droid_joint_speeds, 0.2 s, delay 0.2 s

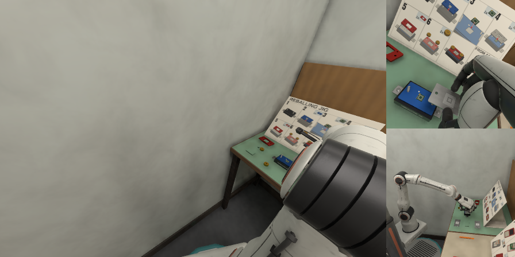R joints 61 2 111 0 34 -7, 385 -487 68, 15 6 -99, 41 -91 1, 24, tips 23 34 155, 24 97 157, 9 62 98, -14 58 87, -30 57 79. Torso joints 305. Base. Camera 28 140 589, 82 -14 -56, -17 -99 0

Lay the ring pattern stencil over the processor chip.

[-0.12, 0.02, -0.02, -0.22, -0.02, 0.32, 0.93, 0.000, 0.000, 0.000, 0.000, 0.000, 0.000, 0.000, 0.005, -0.003, 0.000, 0.005, -0.009, -0.001, 0.000, -0.006, 0.000, 0.000, 0.000, 0.00]
